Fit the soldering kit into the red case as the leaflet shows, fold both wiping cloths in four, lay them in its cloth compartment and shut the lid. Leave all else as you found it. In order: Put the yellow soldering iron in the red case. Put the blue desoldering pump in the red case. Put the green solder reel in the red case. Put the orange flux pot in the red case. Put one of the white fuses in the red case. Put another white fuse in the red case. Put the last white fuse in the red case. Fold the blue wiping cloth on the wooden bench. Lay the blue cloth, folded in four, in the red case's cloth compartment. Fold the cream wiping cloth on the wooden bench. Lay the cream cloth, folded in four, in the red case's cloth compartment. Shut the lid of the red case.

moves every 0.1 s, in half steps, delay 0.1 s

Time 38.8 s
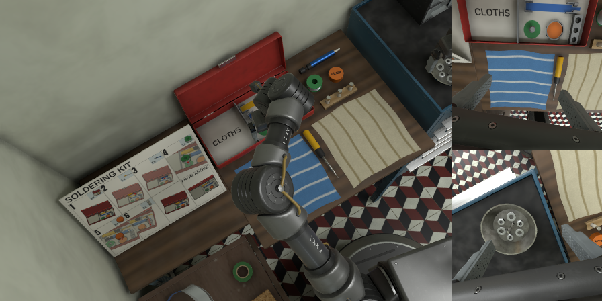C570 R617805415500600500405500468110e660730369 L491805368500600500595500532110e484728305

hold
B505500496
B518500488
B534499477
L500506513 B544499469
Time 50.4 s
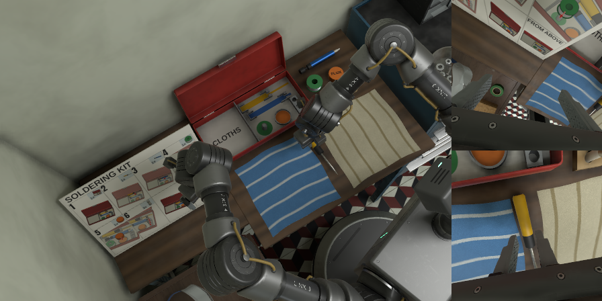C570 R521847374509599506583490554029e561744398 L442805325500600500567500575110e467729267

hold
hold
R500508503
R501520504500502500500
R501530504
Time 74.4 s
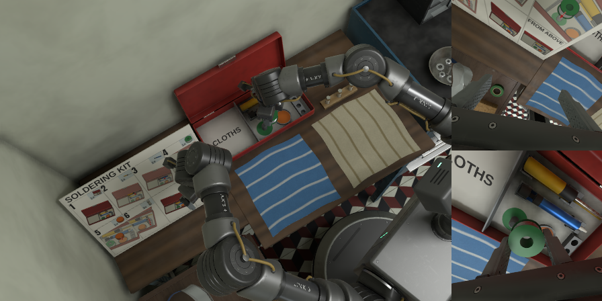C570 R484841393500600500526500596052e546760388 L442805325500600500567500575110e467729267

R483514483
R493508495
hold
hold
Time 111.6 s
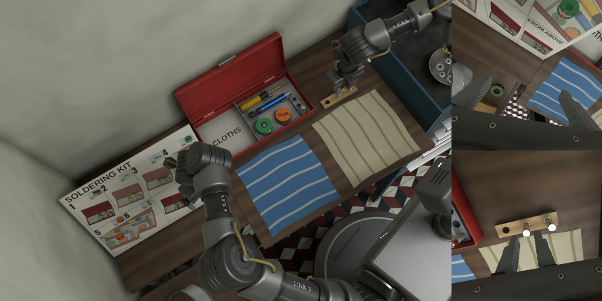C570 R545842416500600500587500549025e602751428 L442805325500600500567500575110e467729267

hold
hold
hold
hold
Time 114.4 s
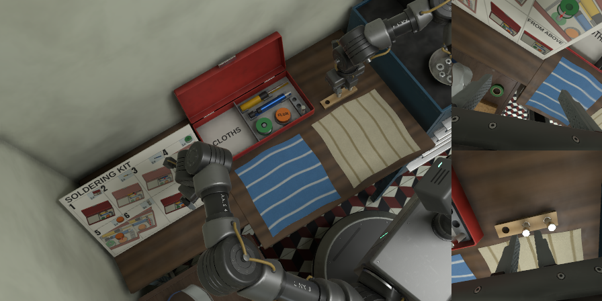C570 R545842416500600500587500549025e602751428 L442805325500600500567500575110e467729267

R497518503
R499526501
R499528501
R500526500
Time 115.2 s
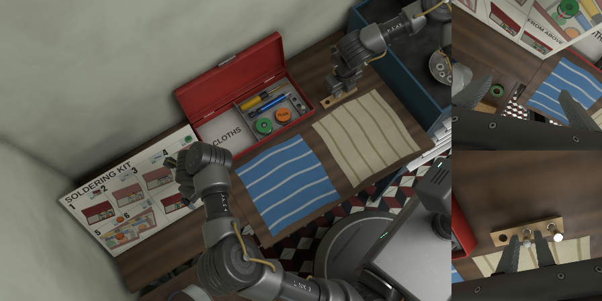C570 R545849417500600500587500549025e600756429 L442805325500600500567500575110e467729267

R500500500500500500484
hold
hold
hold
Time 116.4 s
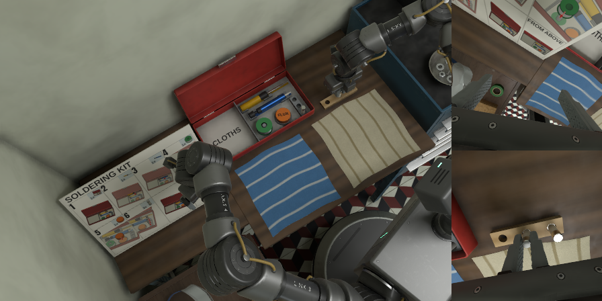C570 R545849417500600500587500549013e600755429 L442805325500600500567500575110e467729267

hold
hold
hold
hold
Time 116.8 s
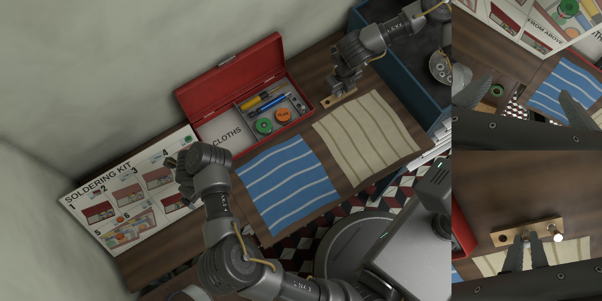C570 R545849417500600500587500549013e600755429 L442805325500600500567500575110e467729267

hold
hold
hold
hold
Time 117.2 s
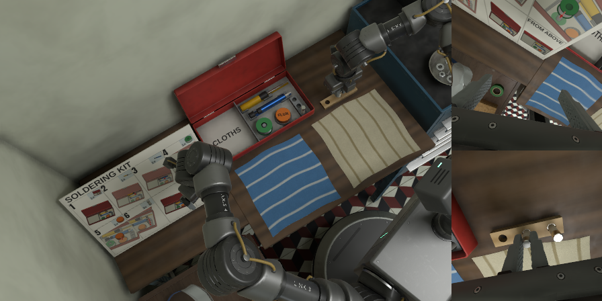C570 R545849417500600500587500549013e600755429 L442805325500600500567500575110e467729267

hold
hold
hold
hold
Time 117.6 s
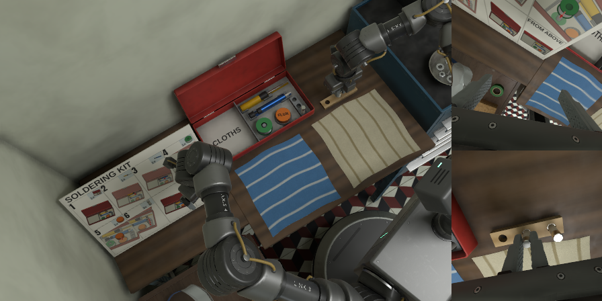C570 R545849417500600500587500549013e600755429 L442805325500600500567500575110e467729267

hold
hold
hold
R501498499
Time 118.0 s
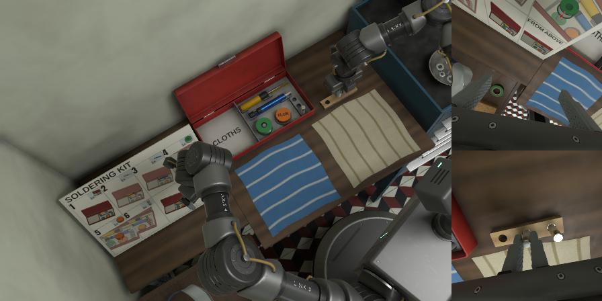C570 R545849417500600500587500549013e600755429 L442805325500600500567500575110e467729267

R501488499
R499472499
R493450498
R479434495
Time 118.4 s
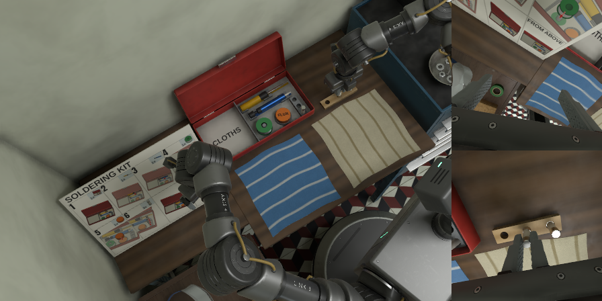C570 R544844417500600500587500549013e601752428 L442805325500600500567500575110e467729267

R444448485
R409472476
R387492472e395494452
R388500474
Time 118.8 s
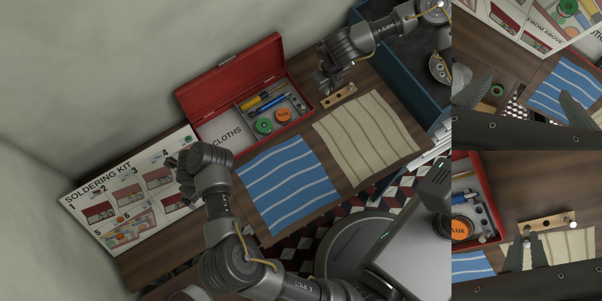C570 R527836413501600500587500549013e585748420 L442805325500600500567500575110e467729267

R406512476
R427524482
R459530491
R485528498
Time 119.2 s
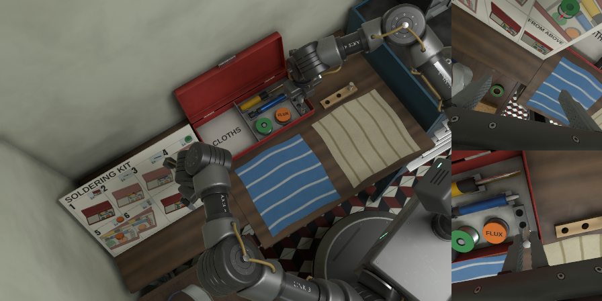C570 R511840408501600500587499549013e570752412 L442805325500600500567500575110e467729267

R497516500
hold
R501500499
R501500499
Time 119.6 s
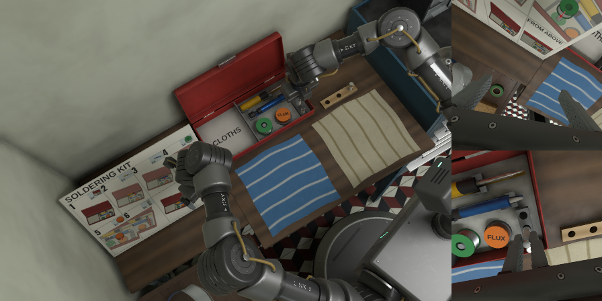C570 R511842408500600500587500549013e570754412 L442805325500600500567500575110e467729267

hold
hold
hold
hold
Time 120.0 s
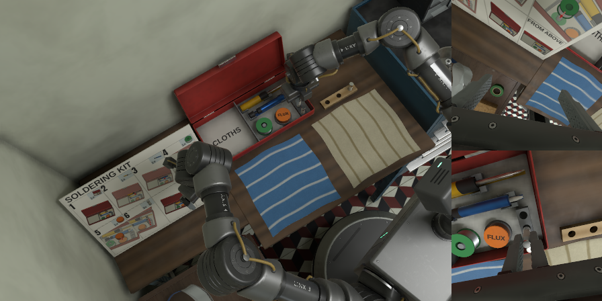C570 R511842408500600500587500549013e570754412 L442805325500600500567500575110e467729267

hold
hold
hold
hold
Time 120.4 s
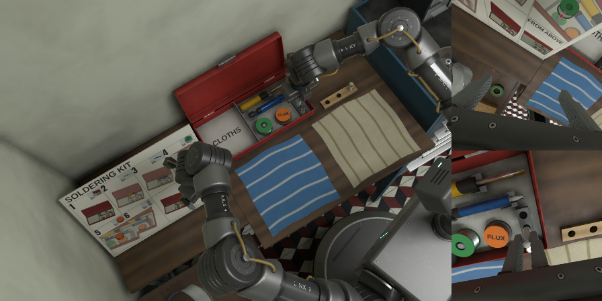C570 R511842408500600500587500549013e570754412 L442805325500600500567500575110e467729267

hold
hold
hold
hold
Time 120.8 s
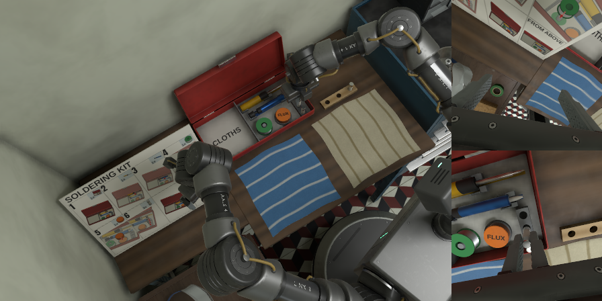C570 R511842408500600500587500549013e570754412 L442805325500600500567500575110e467729267

hold
hold
hold
hold
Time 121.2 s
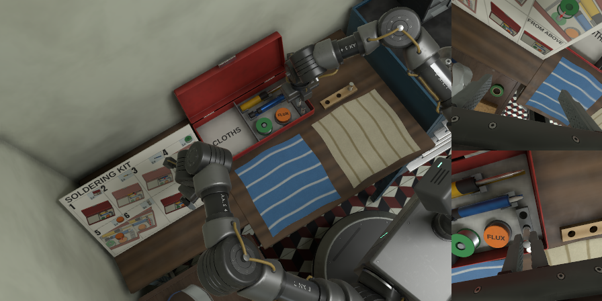C570 R511842408500600500587500549013e570754412 L442805325500600500567500575110e467729267

hold
R500504500
R500508500
R500510500
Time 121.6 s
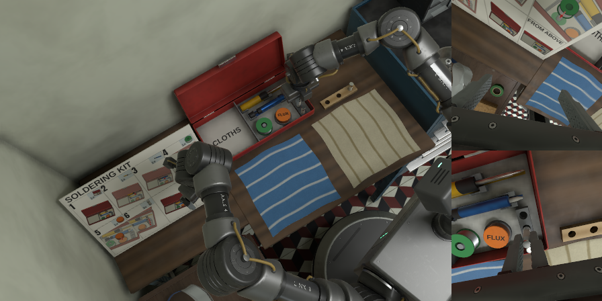C570 R511843408500600500587500549013e570754413 L442805325500600500567500575110e467729267

R500512500
R500512500500498500500
R501512501
R500510500
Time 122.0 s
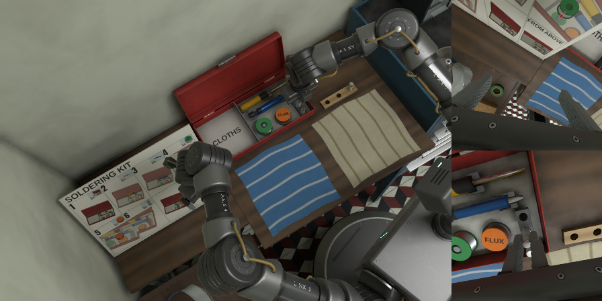C570 R511846408500600500587500550013e569755413 L442805325500600500567500575110e467729267

R500510500
R500510500
hold
R501502499
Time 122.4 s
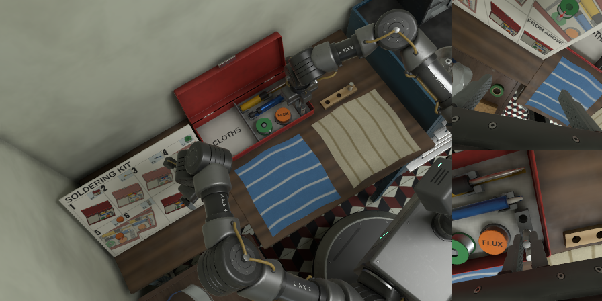C570 R511848409500600500587500550013e569757413 L442805325500600500567500575110e467729267

hold
hold
R500500500
hold
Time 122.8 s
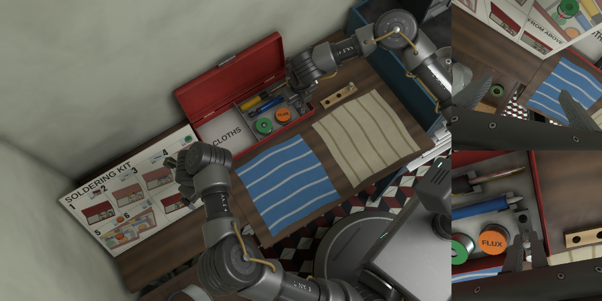C570 R511848409500600500587500550013e569757413 L442805325500600500567500575110e467729267

hold
hold
hold
hold
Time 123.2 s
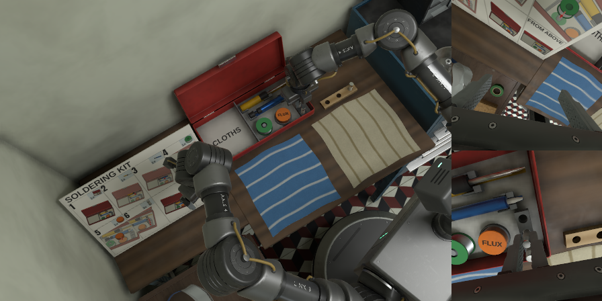C570 R511848409500600500587500550013e569757413 L442805325500600500567500575110e467729267

hold
hold
hold
R500500500500500500510
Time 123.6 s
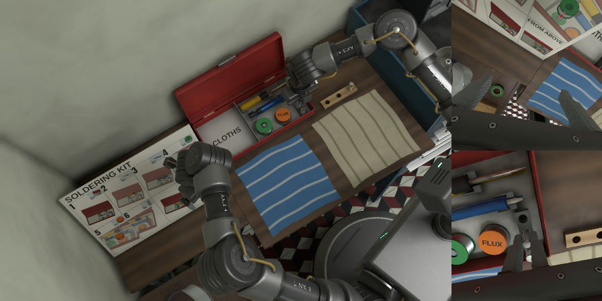C570 R511848409500600500587500550013e569757413 L442805325500600500567500575110e467729267

R500500500500500500507
hold
hold
hold
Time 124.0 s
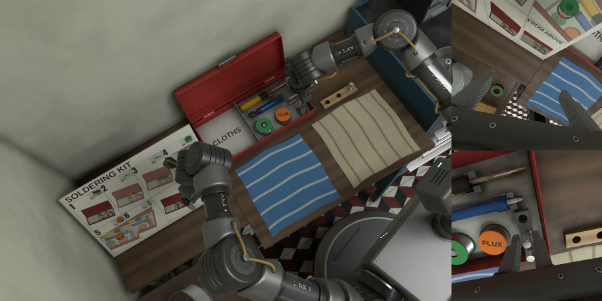C570 R511848409500600500587500550020e569757413 L442805325500600500567500575110e467729267

hold
hold
hold
hold
